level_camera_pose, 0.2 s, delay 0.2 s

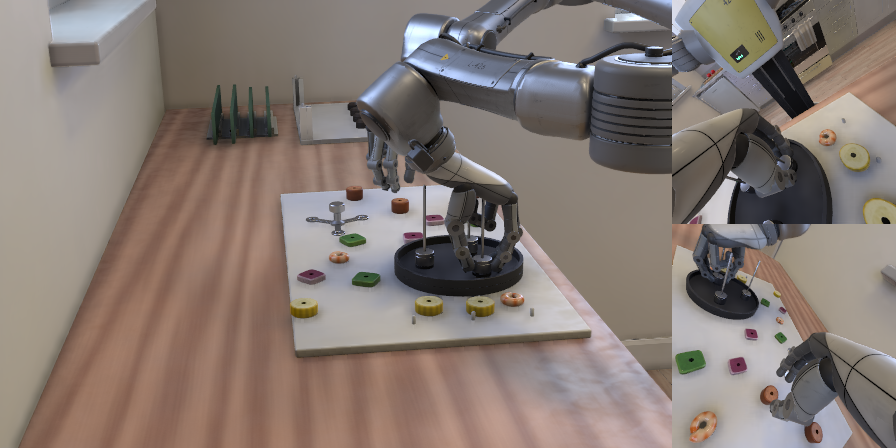R 88 407 1406, -1 100 0, -65 0 -76, 35, tips 14 25 134, 26 76 135, 7 76 135, -11 43 71. L 173 431 1103, 0 100 0, -98 0 -21, 18, tips 16 -33 134, 26 -67 135, 6 -67 135, -11 -47 60. Base. Camera 473, -1 32 95, 100 3 0
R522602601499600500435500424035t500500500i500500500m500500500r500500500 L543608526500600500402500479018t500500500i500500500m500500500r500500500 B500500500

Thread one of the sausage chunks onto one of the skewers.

Ri500499500m501500500 L543608526499600500408500462022t500502500i500496500m500496500
